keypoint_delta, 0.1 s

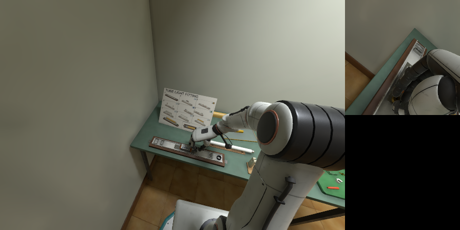R 167 689 439, 0 100 1, -98 0 21, 4, tips 22 54 176, 34 80 178, 9 79 178, -14 57 94, -30 55 85. Base. Camera 752, 0 67 75, 100 0 0

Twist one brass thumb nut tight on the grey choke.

R501502506495500507504500488t500500500i500499500m500500500r500500500l500500501 B500500500
